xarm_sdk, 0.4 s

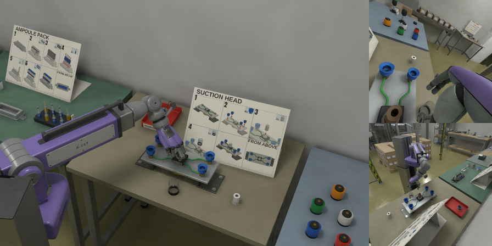R 343 -494 159, 10 -13 -99, -76 -65 1, 47, tips 15 16 122, 24 78 123, 6 78 122, -9 31 78, -18 32 70. Camera -946 -579 1392, 77 4 -64, 7 -100 3
arm.set_servo_cartesian([342.6, -494.1, 159.3, 179.5, -9.2, -49.6])
arm.set_gripper_position(428)
arm.move_thumb(15.1, 15.9, 121.7)
arm.move_index(23.6, 77.7, 122.8)
arm.move_middle(6.5, 77.9, 122.5)
arm.move_ring(-8.8, 31.5, 78.0)
arm.move_little(-18.1, 32.0, 70.2)

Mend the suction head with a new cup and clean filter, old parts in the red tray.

arm.set_servo_cartesian([401.6, -501.2, 140.7, 178.7, -18.1, -44.7])
arm.set_gripper_position(421)
arm.move_thumb(15.3, 16.7, 122.3)
arm.move_index(23.6, 78.5, 122.8)
arm.move_middle(6.4, 78.2, 123.3)
arm.move_ring(-8.5, 31.4, 77.1)
arm.move_little(-17.3, 32.2, 70.6)
